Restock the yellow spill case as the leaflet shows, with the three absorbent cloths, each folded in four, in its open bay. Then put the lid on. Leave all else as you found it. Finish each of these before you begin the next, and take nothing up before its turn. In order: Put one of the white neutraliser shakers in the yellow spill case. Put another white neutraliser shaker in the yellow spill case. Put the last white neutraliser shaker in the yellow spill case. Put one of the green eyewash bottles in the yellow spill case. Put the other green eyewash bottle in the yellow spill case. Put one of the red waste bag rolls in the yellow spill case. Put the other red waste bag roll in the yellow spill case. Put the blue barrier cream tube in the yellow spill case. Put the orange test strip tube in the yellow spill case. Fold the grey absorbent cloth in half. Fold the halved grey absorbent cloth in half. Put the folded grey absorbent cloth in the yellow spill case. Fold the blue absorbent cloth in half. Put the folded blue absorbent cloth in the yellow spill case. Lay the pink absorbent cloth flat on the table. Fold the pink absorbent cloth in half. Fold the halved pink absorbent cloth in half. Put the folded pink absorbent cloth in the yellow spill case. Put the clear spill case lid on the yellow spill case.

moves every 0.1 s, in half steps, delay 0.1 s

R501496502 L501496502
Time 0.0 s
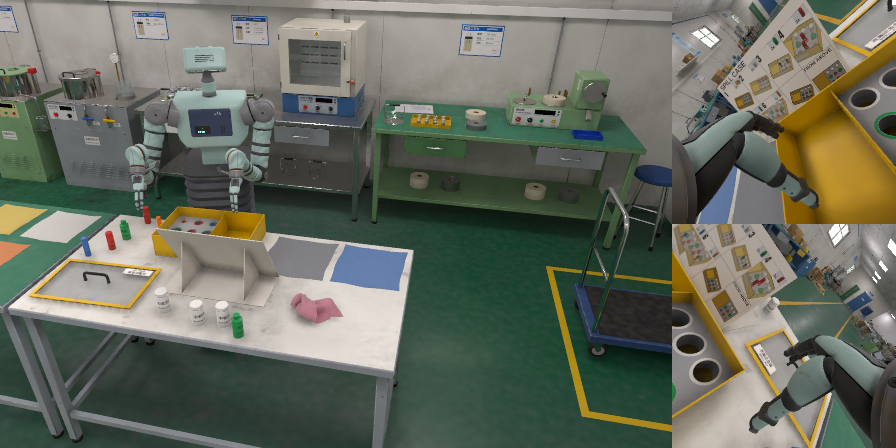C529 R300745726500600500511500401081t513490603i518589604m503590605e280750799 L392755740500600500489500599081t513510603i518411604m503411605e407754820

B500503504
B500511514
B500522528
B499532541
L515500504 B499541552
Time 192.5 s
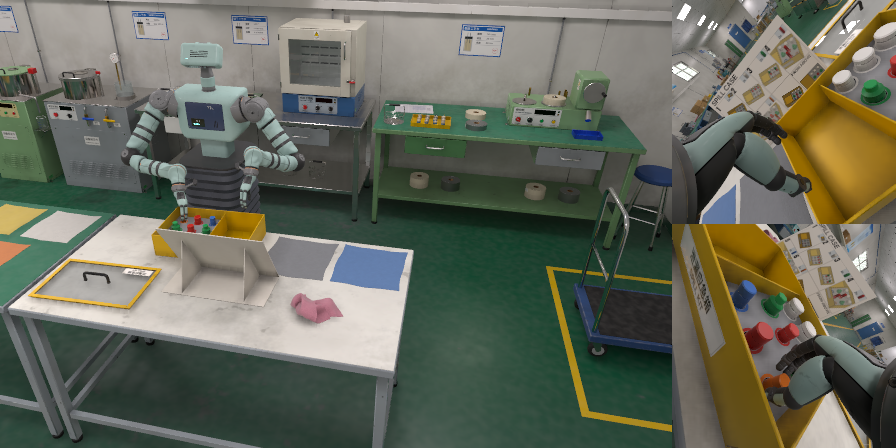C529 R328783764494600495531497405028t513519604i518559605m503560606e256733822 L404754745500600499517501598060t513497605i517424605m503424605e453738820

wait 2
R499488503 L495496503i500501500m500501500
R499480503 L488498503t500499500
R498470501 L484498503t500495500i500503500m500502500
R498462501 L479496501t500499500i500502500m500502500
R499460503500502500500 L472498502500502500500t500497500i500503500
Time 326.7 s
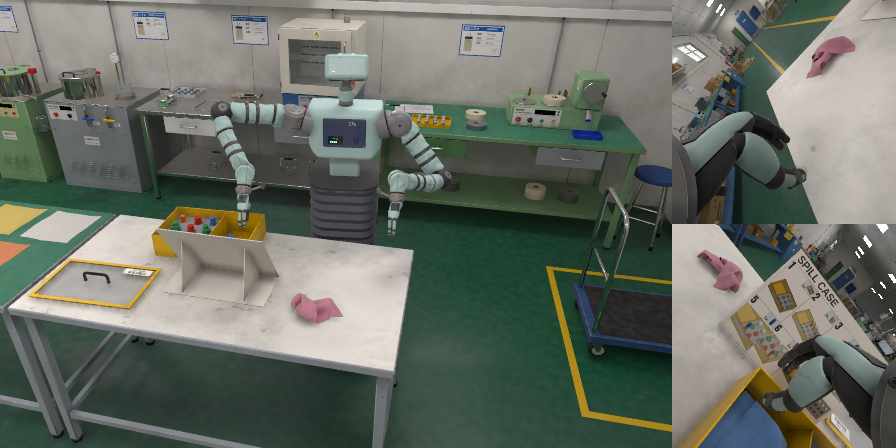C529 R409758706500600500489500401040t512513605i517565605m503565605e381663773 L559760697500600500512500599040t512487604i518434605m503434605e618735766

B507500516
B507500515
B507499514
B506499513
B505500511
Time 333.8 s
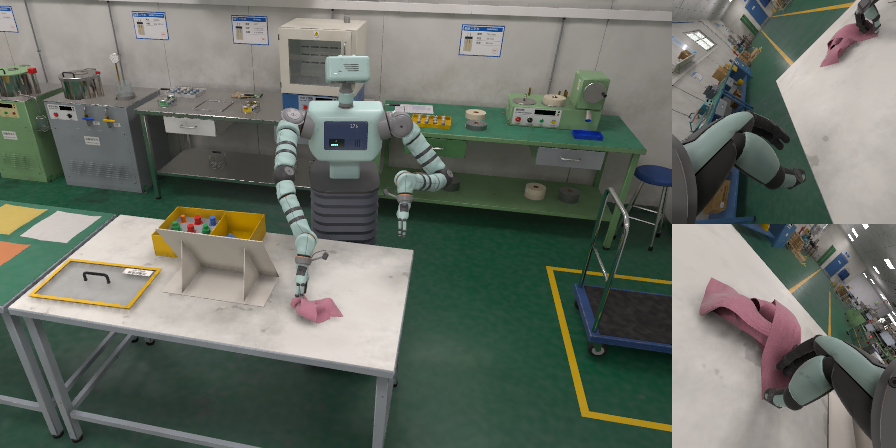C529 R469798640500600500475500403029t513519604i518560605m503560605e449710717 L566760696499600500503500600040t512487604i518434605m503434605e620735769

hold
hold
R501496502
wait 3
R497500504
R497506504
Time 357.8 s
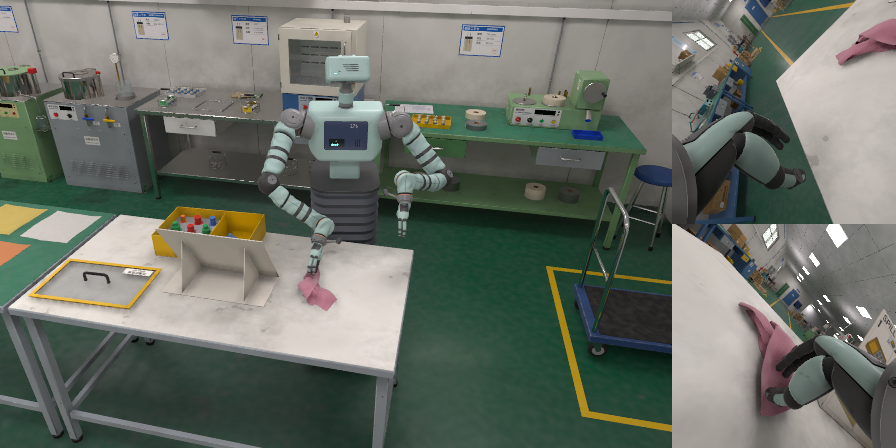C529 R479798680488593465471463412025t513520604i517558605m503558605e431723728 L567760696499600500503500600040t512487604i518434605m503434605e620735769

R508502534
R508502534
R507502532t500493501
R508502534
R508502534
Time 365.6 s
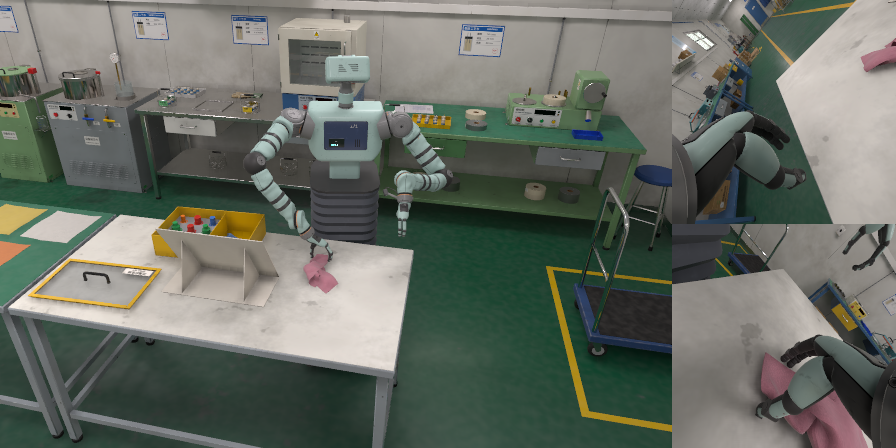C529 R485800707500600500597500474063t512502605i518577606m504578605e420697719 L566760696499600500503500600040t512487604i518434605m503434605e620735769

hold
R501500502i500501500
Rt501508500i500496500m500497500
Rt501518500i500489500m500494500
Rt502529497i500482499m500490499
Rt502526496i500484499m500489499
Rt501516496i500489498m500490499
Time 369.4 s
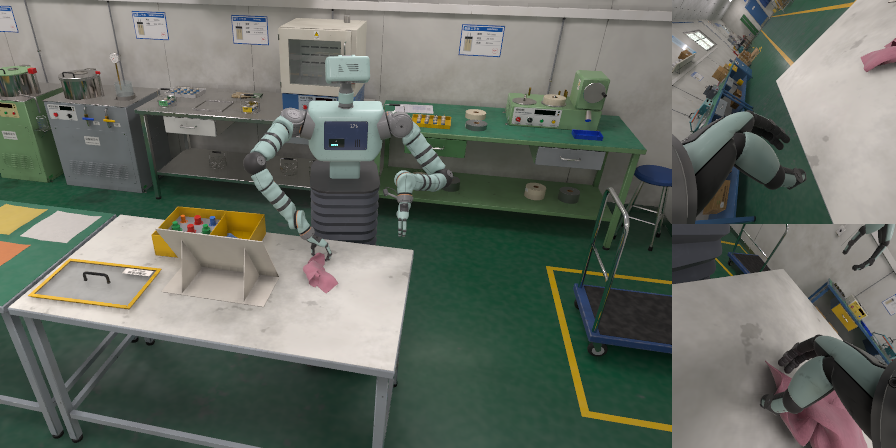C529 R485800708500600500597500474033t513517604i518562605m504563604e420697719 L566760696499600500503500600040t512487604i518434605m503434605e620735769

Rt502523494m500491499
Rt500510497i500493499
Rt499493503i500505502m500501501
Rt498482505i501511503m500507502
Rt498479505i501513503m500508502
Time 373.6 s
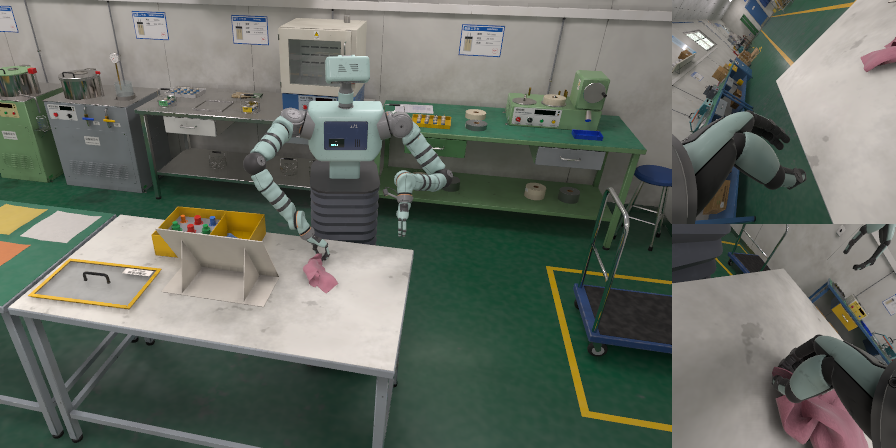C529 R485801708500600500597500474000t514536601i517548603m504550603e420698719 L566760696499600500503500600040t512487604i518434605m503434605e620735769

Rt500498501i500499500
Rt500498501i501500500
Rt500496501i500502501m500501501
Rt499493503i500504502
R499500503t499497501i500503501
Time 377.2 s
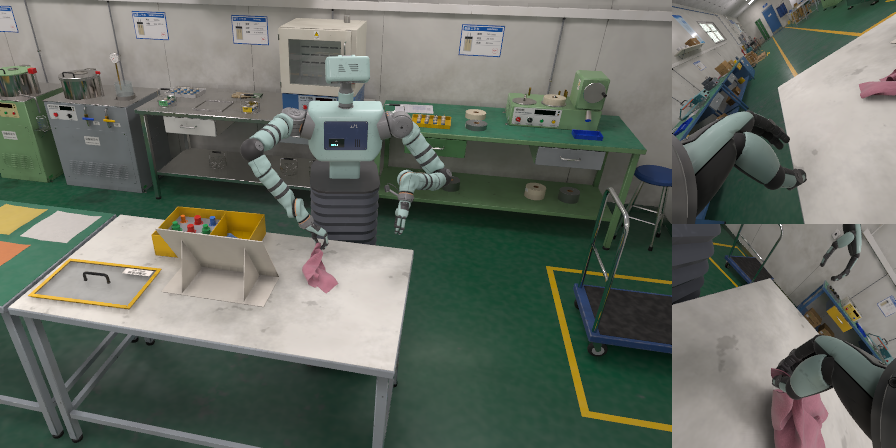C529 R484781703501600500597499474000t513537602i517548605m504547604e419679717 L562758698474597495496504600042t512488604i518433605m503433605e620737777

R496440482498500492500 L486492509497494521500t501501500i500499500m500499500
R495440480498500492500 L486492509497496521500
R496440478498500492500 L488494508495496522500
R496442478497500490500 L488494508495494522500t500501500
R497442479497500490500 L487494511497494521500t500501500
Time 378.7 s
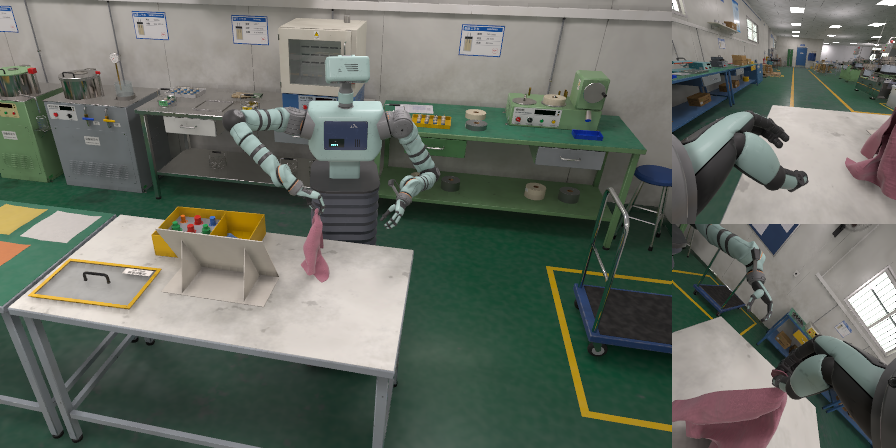C529 R483733691527596493593472475000t513537602i517548605m504547604e400658734 L550753703424562478477506597047t513490604i518431605m503431605e610745799

R499440503497500488500 L486494509498494523500
R498440501497500488500 L486496509498494523500t500501500m500499500
R499438503496500487500 L486496509495494522500
R499436503496500487500 L487494511495494522500t500501500i500499500
R499438503498500487500 L487494511497496521500
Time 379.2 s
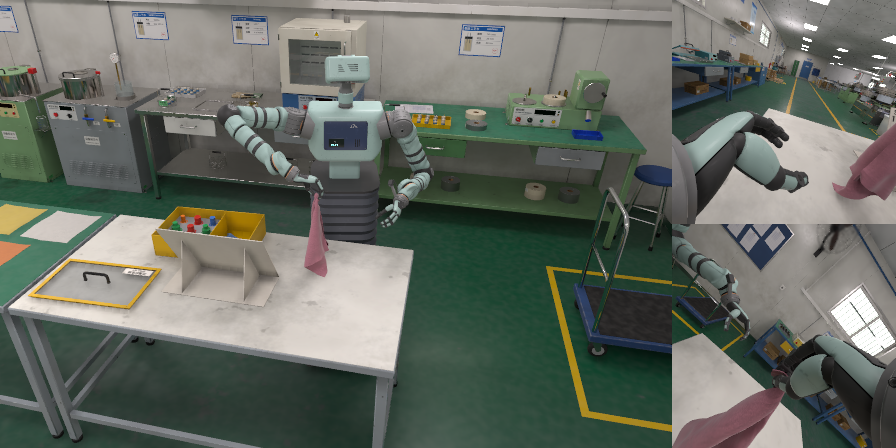C529 R483716691539592489589460476000t513537602i517548605m504547604e394655741 L545752704414543472470503595048t513491604i518430605m503430605e604747806

R499440503497500488500 L488494508497496521500m500499500
R499444503497500488500 L489494505496494520500
R501452502497498490500 L490494507497496517500
R501464502498498492500 L492496506499498512500
R499476503499500494500 L495498504499498507500
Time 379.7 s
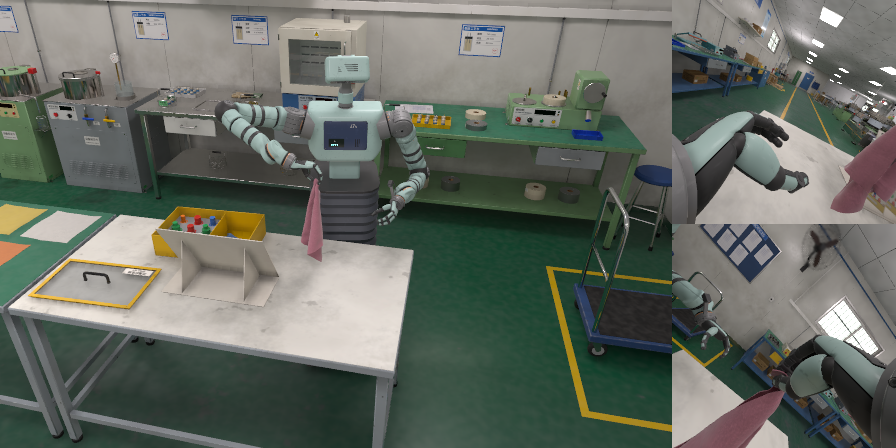C529 R483702691547587488584451478000t513537602i517547605m504546604e392653746 L542751706410528468466500594049t513491604i518430605m503430605e601747810

R501486502 L499498503498498505500
hold
L501496502500500500500
hold
hold
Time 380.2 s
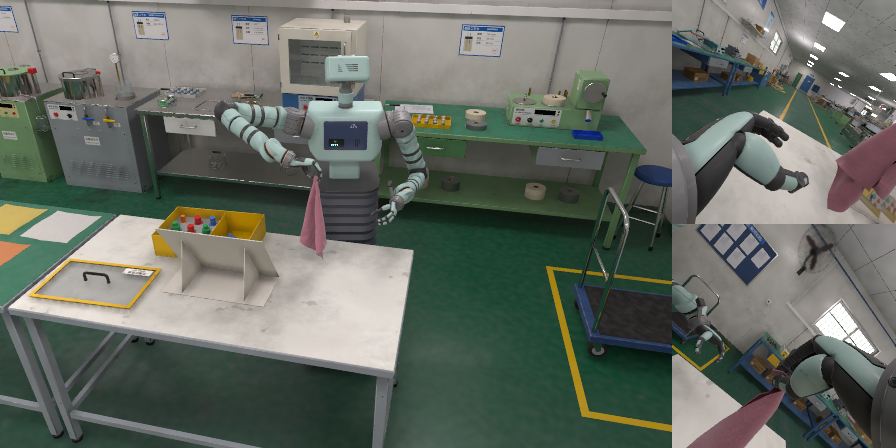C529 R483701691548587488584450478000t513537602i517547605m504546604e391653747 L542751706409526467465500594049t513491604i518430605m503429605e600747810

hold
hold
hold
hold
hold
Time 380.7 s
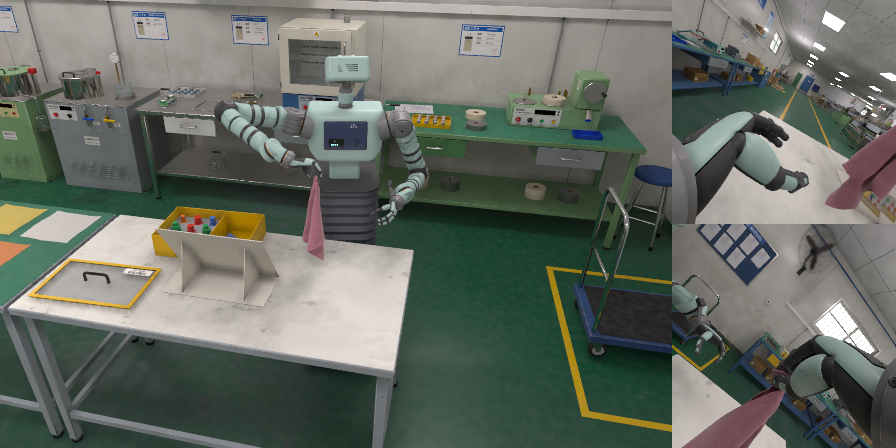C529 R483701691548587488584450478000t513537602i517547605m504546604e391653747 L542751706409526467465500594049t513491604i518430605m503429605e600747810

hold
hold
hold
hold
hold
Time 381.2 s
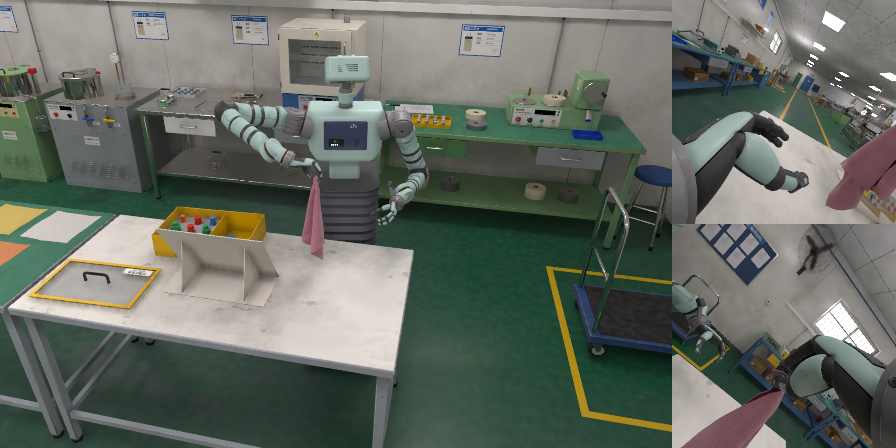C529 R483701691548587488584450478000t513537602i517547605m504546604e391653747 L542751706409526467465500594049t513491604i518430605m503429605e600747810

hold
hold
hold
hold
hold
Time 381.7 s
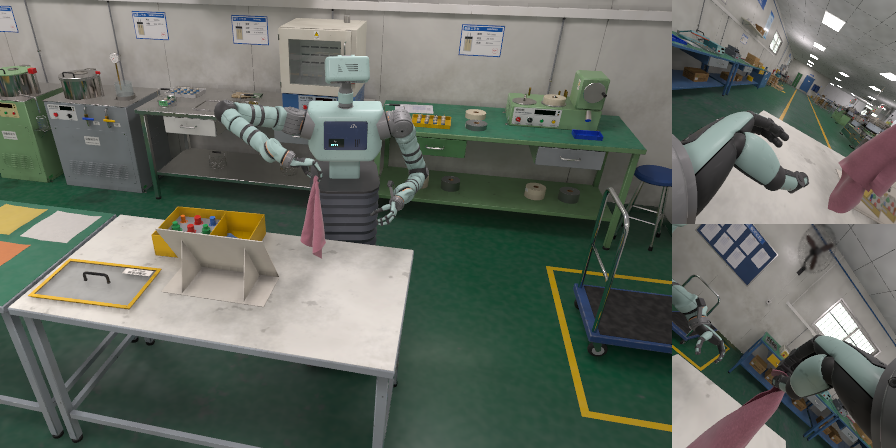C529 R483701691548587488584450478000t513537602i517547605m504546604e391653747 L542751706409526467465500594049t513491604i518430605m503429605e600747810

hold
hold
hold
hold
hold
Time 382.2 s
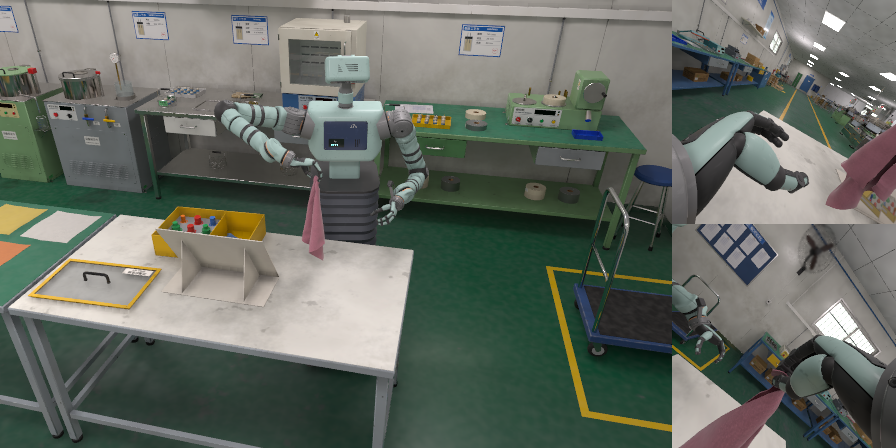C529 R483701691548587488584450478000t513537602i517547605m504546604e391653747 L542751706409526467465500594049t513491604i518430605m503429605e600747810

hold
hold
hold
hold
hold
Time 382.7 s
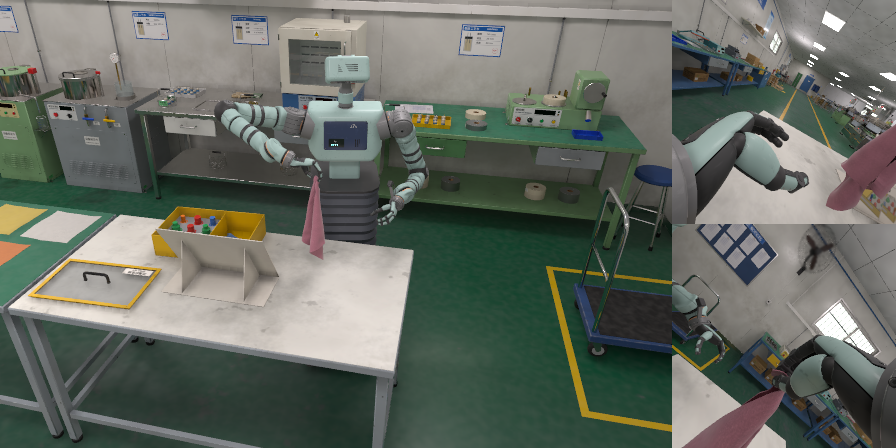C529 R483701691548587488584450478000t513537602i517547605m504546604e391653747 L542751706409526467465500594049t513491604i518430605m503429605e600747810

hold
hold
hold
hold
hold
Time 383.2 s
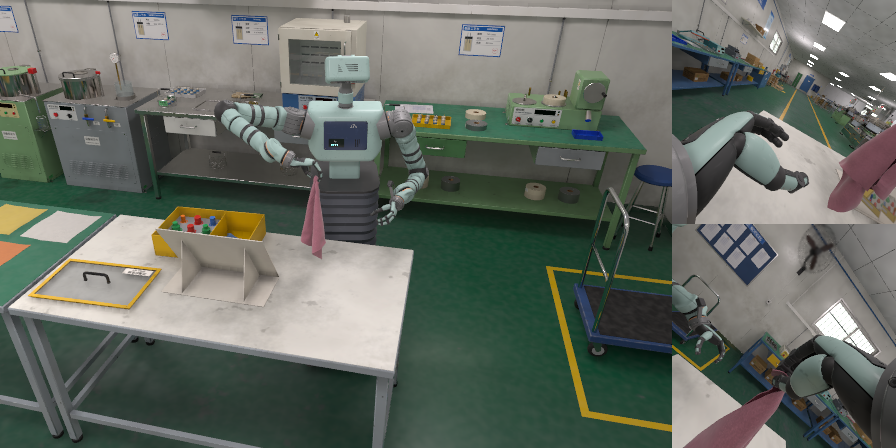C529 R483701691548587488584450478000t513537602i517547605m504546604e391653747 L542751706409526467465500594049t513491604i518430605m503429605e600747810

hold
hold
hold
hold
hold
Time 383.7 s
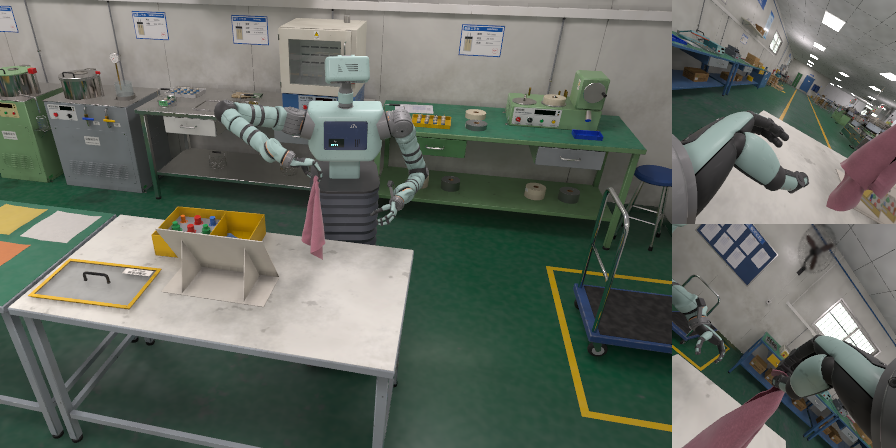C529 R483701691548587488584450478000t513537602i517547605m504546604e391653747 L542751706409526467465500594049t513491604i518430605m503429605e600747810

hold
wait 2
R502496504500504500500
R502496504500510500500
R500496504498514501500
R500496504498518501500
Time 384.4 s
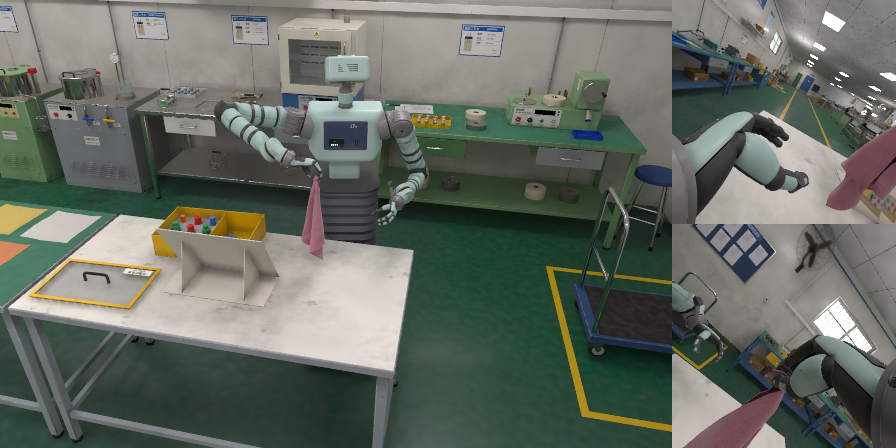C529 R483701691548587485583450474000t513537602i517547605m504546604e391652748 L542751706409526467465500594049t513491604i518430605m503429605e600747810

R502496504500524500500
R502496504500528500500
R502496504500528500500
R502496504500528500500
R502496504500528500500
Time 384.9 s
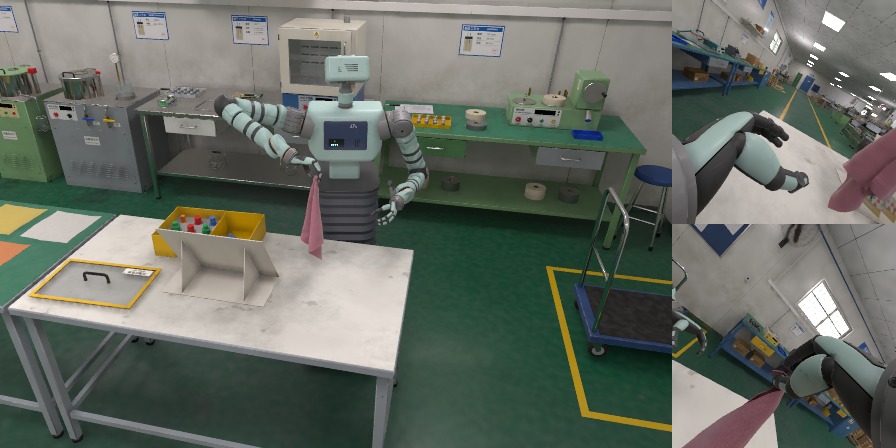C529 R483701691543587474574450455000t513537602i517547605m504546604e392647751 L542751706409526467466500594049t513491604i518430605m503429605e601747810

R504496503500528500500
R504496503498526501500 L501498502
R502496504498528501500
R502496504500528500500
R502496504500528500500e520480486
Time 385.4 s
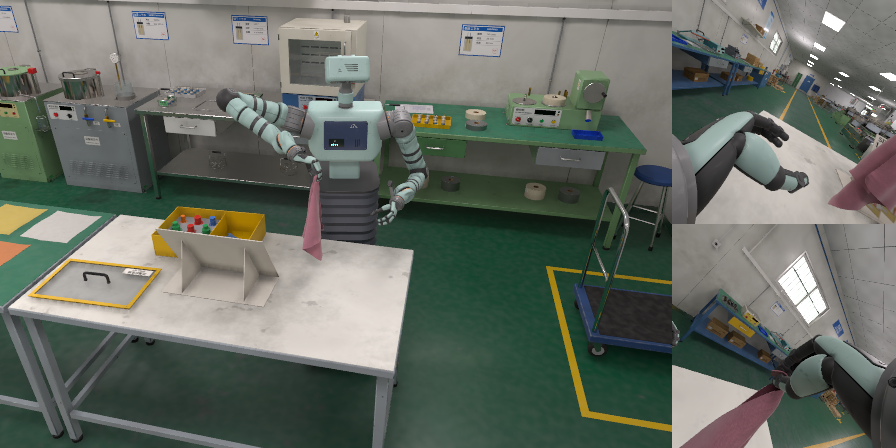C529 R483701691534586463559450437000t513537602i517548605m504547604e395641750 L542751706409526467465500594049t513491604i518430605m503429605e601747810

R502496504498528501500
R506500504501526502500e540464476
R513504505503522501500e605396474
R503496501500518500500e632370494
R495490498499512503500e588418509
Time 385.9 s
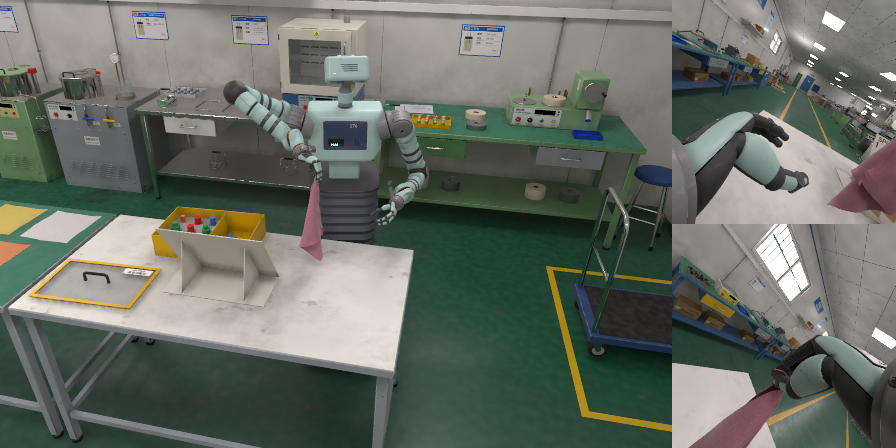C529 R484702691525587457543450424000t513538602i517548605m504547604e414622745 L542751706409526467465500594049t513491604i518430605m503429605e600747810

R498494501501508502500e544468503
R498498501
R496500502501502502500
hold
hold
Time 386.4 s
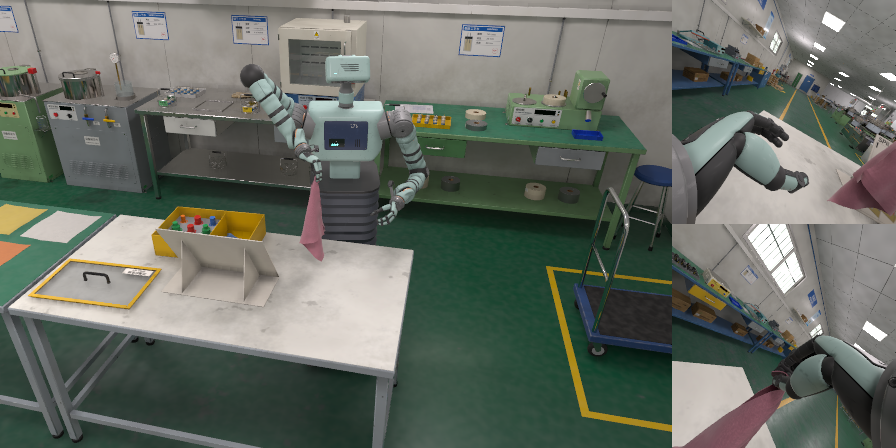C529 R483701691522587456539451422000t513538602i517548605m504547604e421618746 L542751706409526467466500594049t513491604i518430605m503429605e601747810

R501496502
hold
hold
hold
hold
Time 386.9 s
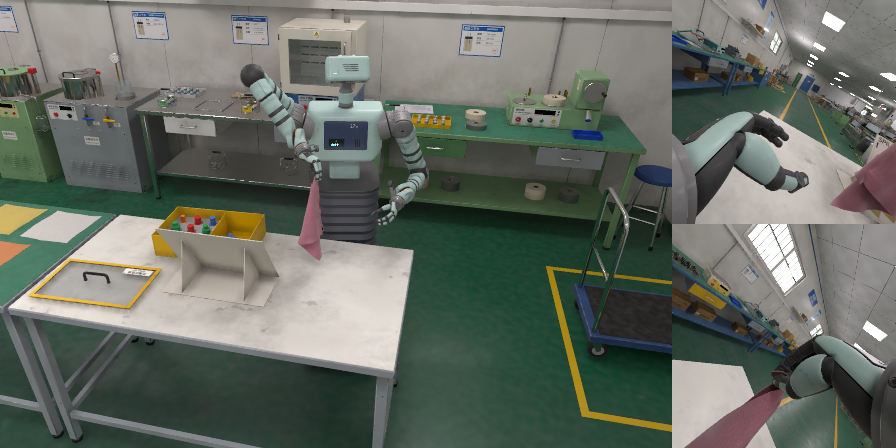C529 R483701691521587456539451422000t513538602i517548605m504547604e420618746 L542751706409526467465500594049t513491604i518430605m503429605e601747810

hold
hold
hold
hold
hold
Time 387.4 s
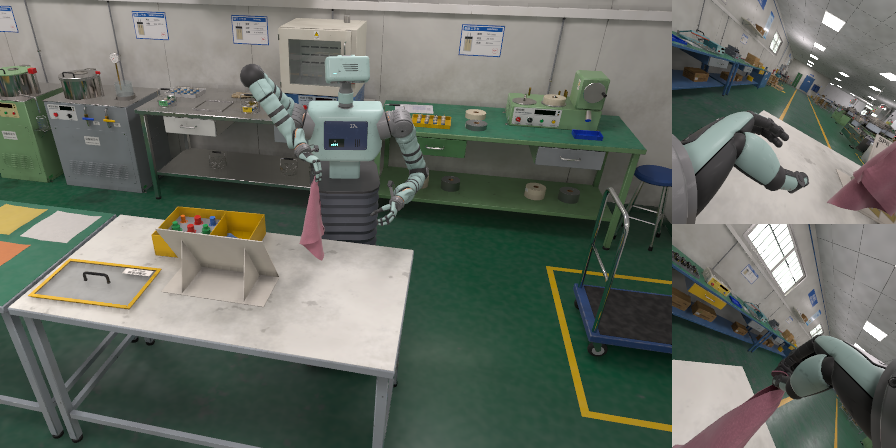C529 R483701691522587456539451422000t513538602i517548605m504547604e420618746 L542751706409526467465500594049t513491604i518430605m503429605e601747810

hold
hold
hold
hold
hold
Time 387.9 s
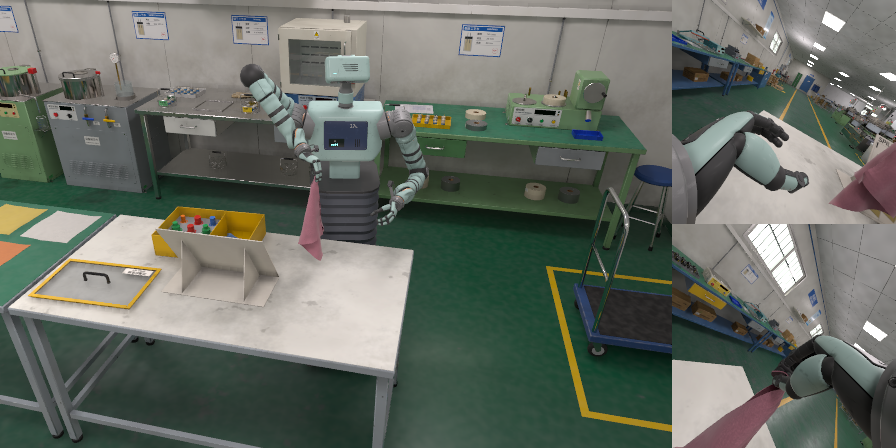C529 R483701691522587456539451422000t513538602i517548605m504547604e420618746 L542751706409526467465500594049t513491604i518430605m503429605e601747810

hold
hold
hold
L500500500504502503500
L500504500506502508500
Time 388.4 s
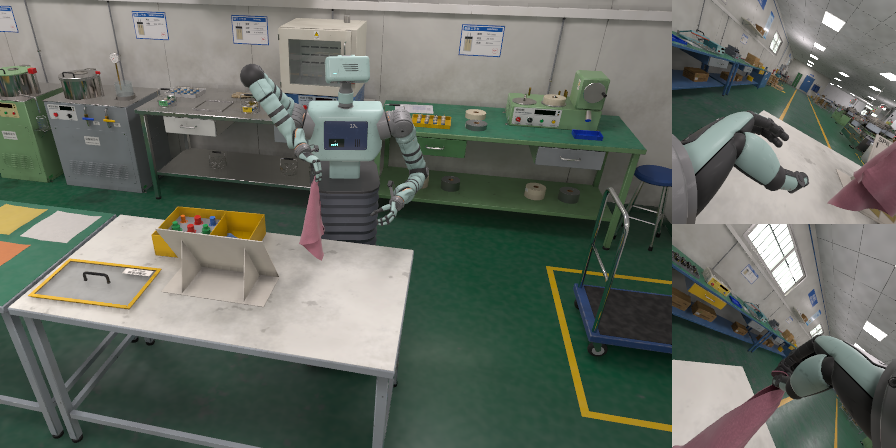C529 R483701691522587456539451422000t513538602i517548605m504547604e420618746 L542751706409525468466499594049t513491604i518430605m503429605e601747810

L498506501511502513500
L499510503514504515500i500501500m500501500
L498514501516506519500
L496514500519506522500t500499500
L494514501519508522500
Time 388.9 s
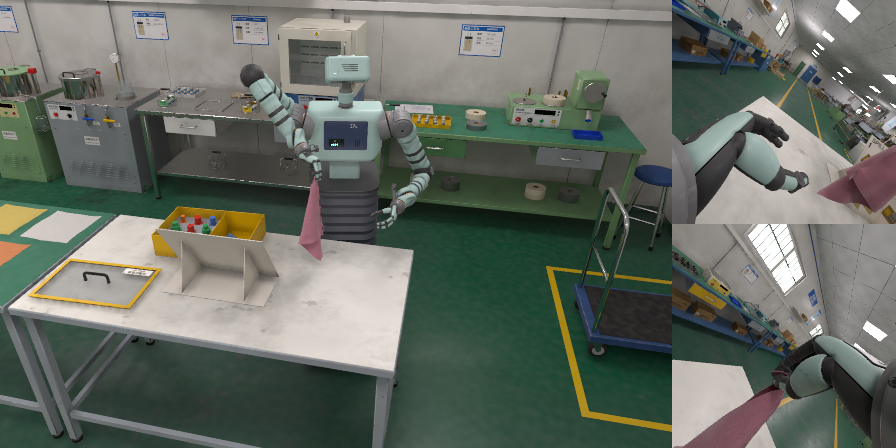C529 R483701691522587456539451422000t513538602i517548605m504547604e420618746 L541754706404514474472480594049t513491604i518430605m503430605e607745806

L492512502519508522500
L491512500520506524500t500499500i500501500m500501500
L489512501520506524500m501500500
L487512502519508522500t500495500i500503500m500502500
L485512501519508522500t500499500i500501500e527484460
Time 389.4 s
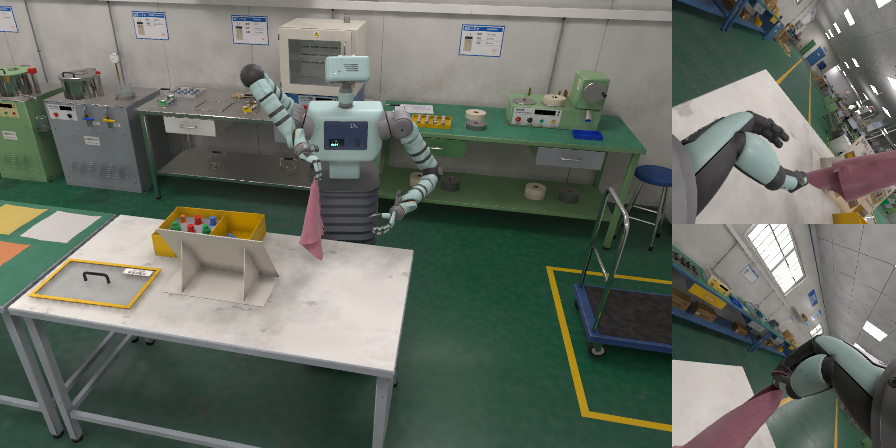C529 R483701691522587456539451422000t513538602i517548605m504547604e420618746 L538758706402496482485458590046t513490604i518432605m503431605e617741796

L485512501521506521500t500495500i500503500m500502500e506496475
L485510501521506521500t500501500i500500501m501500500e485512492
L481508502520506524500m500501500e473520500
L479508503520506524500t500501500
L479506501519506522500i500501499
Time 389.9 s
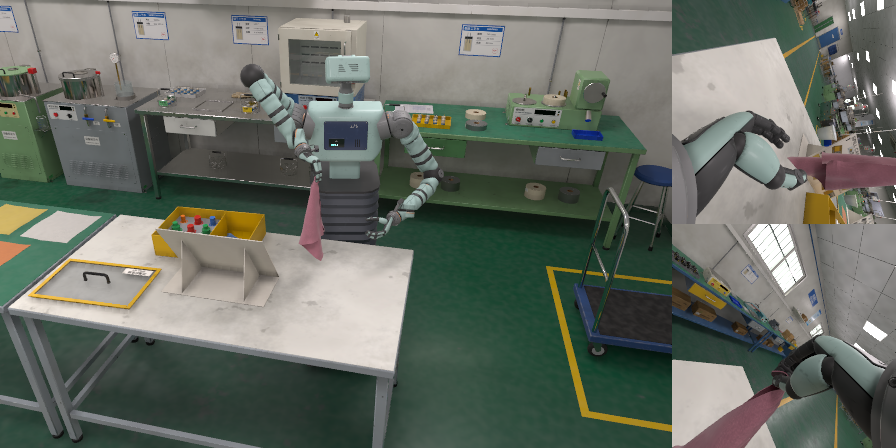C529 R483701691522587456539451422000t513538602i517548605m504547604e420618746 L534761706404477485502439580044t513489604i518432606m503433605e613744793

L476506501519506522500t500499500
L476506501519508522500m500501500
L474506501520508524500
L471506500520506524500
L471506500519506522500
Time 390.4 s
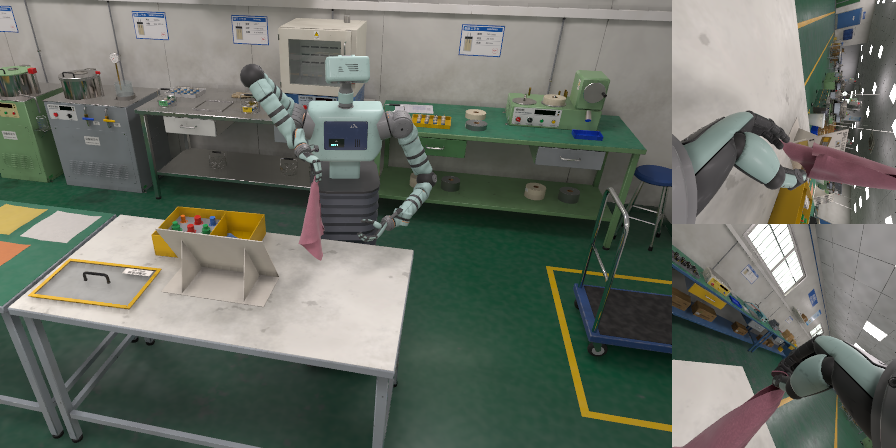C529 R483701691522587456539451422000t513538602i517548605m504547604e420618746 L527763705410459485522428566042t513488604i518434605m503434605e605748791

L470504501519506522500t500495500i500503501m500502500
L470504501519506522500t500499500i500501500m500501500
L468504502519506522500t500495500i500503500m500502500
L467502500519506522500t499500500i500501500m500501500
L466502499519506522500t500501500
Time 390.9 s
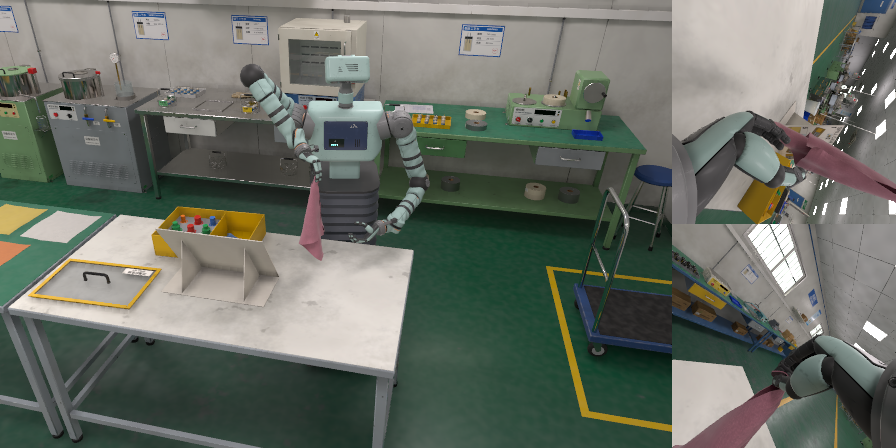C529 R483701691522587456539451422000t513538602i517548605m504547604e420618746 L518764705420443481542424550036t513484604i518436605m503435605e597752788

L465502501520508524500t500501500
L463500502520508524500
L462498500519506522500t500499500i500501500
L460498499518506520500m500501500
L459500498517506516500
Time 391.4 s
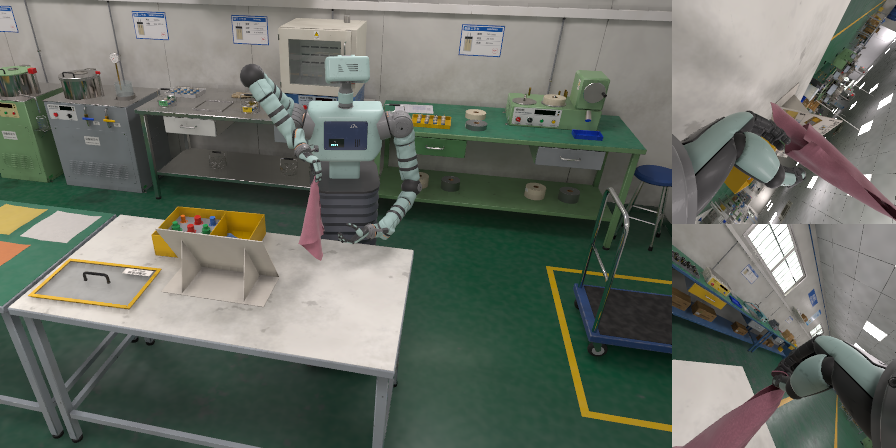C529 R483701691522587456539451422000t513538602i517548605m504547604e420618746 L508765704433431474561428533036t513485604i518437605m503436605e587754784

L454498491510502511500
L450496484504500503500
L455496486
L469496491
L485496496
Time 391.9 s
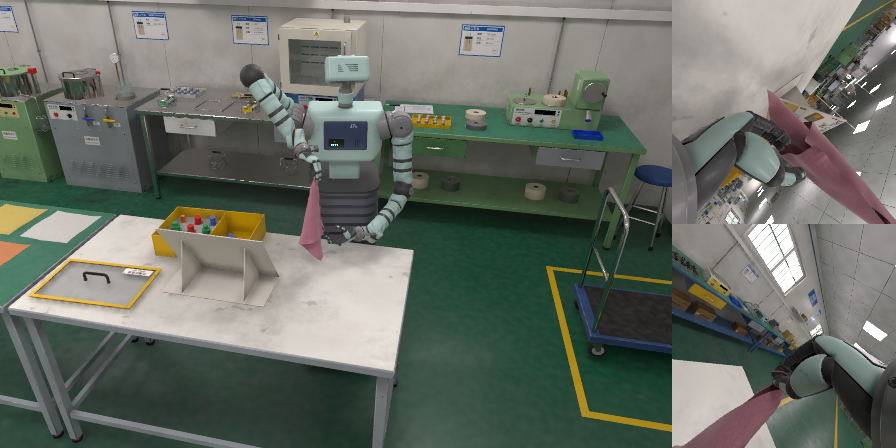C529 R483701691522587456539451422000t513538602i517548605m504547604e420618746 L496764700436429471565430529036t513485604i518437605m503437605e578755779

hold
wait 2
L501496502
hold
L498496501
L496496500
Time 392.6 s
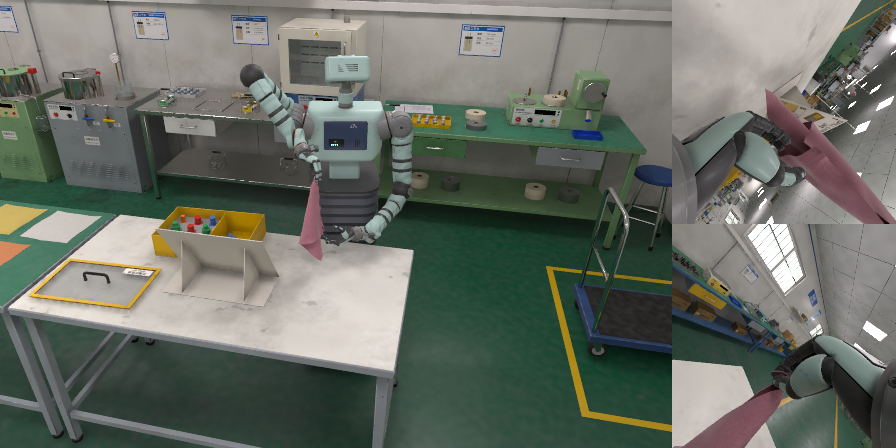C529 R483701691522587456539451422000t513538602i517548605m504547604e420618746 L496764700435429471565429529036t513485604i518437605m503437605e577755778

L495496498499498503500
L491492495
L487490495499498503500
L487490495498496501500
L487486495498496501500t500499500m500501500
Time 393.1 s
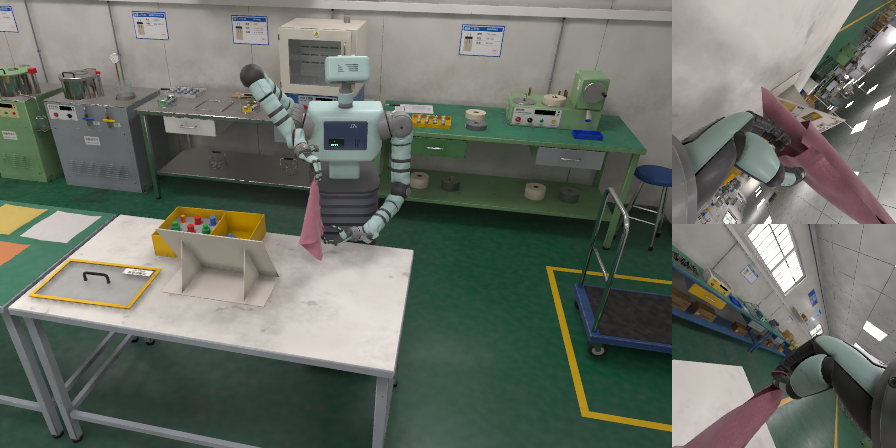C529 R483701691522587456539451422000t513538602i517548605m504547604e420618746 L493763698437428471565431530036t513485604i518437605m503437605e574755777

L489484496499498503500
L493486499499498503500t500498500i500502500
L495484498t501492499i500506499m500502499
L497480499t500497500i500502500m500501500
L497480499t500492498i500505499m500503499
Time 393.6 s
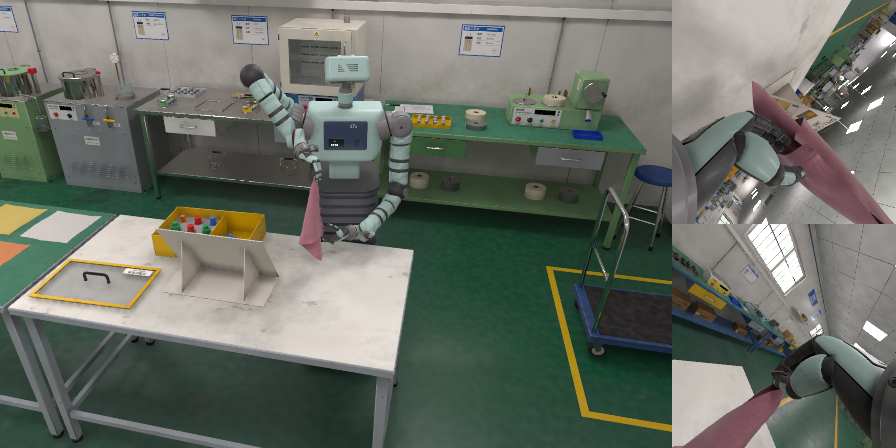C529 R483701691522587456539451422000t513538602i517548605m504547604e420618746 L490759697439427470566432532029t513481604i518440605m503438605e572755777

L496480500t499502500i500498500m500501500
L498480501
L501482502
L501488502
L501492502m500500501
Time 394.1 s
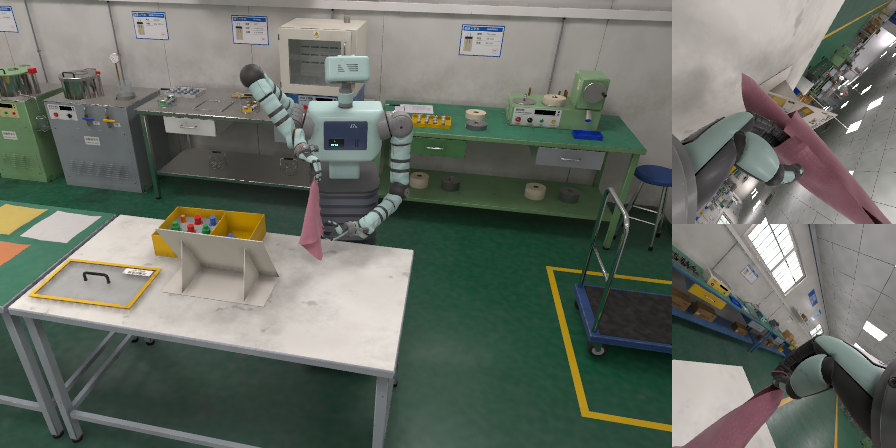C529 R483701691522587456539451422000t513538602i517548605m504547604e420618746 L490755696439427470566432532029t512481604i518439605m503439605e574755776

L501494502
hold
hold
Lt500498501i500501501m500503500
L499496503t500493501i500506501m500506500
L498494501t500491500i500510500
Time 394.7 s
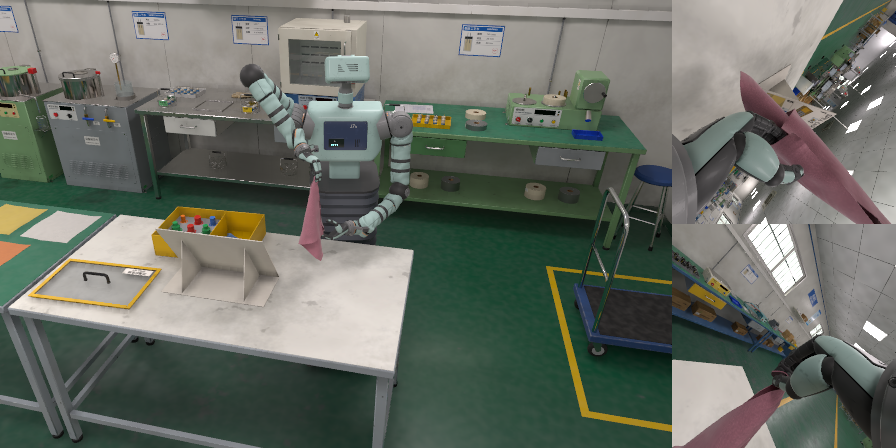C529 R483701691522587456539451422000t513538602i517548605m504547604e420618746 L489754696439427470566432532027t512480605i518440606m503442606e574755776

Lt500494500i500506500m500506500
Lt500498499m500501499
L501496502t501494498i500504499m500503499
Lt500498500i500503500m500503500
Lt500497501i500506500m500504501
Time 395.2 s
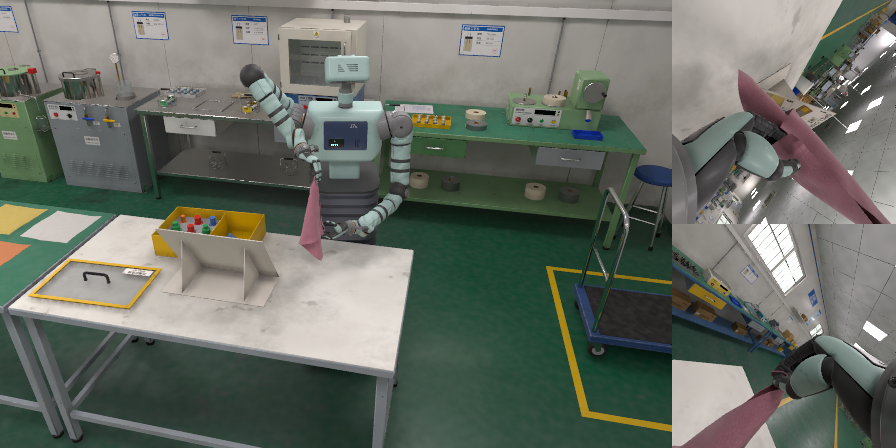C529 R483701691522587456539451422000t513538602i517548605m504547604e420618746 L489754696439427470566432532011t513471604i518449605m503447605e574755776

Lt500499501m500504500
Lt500496500i500506500m500505500
Lt500494500i500506500m500506500
Li500506500m500505500
Lt500495500i500507499m500506500
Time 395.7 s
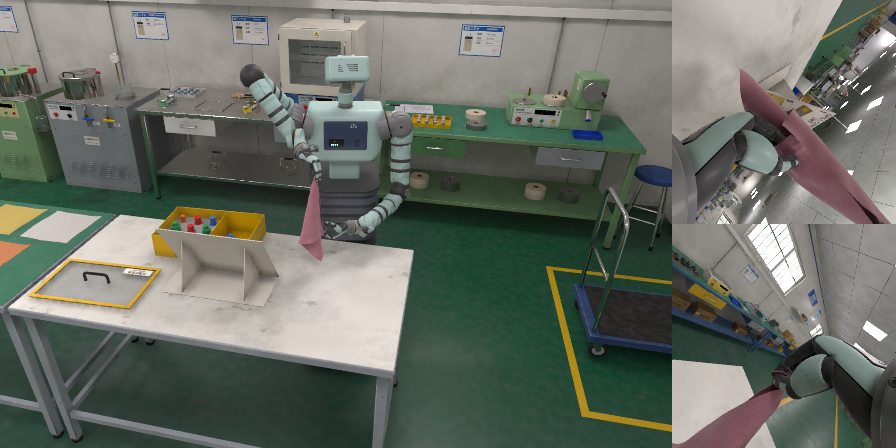C529 R483701691522587456539451422000t513538602i517548605m504547604e420618746 L489754696439427470566432532000t513468605i518455606m503454606e574755776

Lt500494500i500507498m500506500
Lt500492499m500506499
Lt501491497m500503498
Lt502482493i498512495m501506496
Lt502473489i497518492m501510495
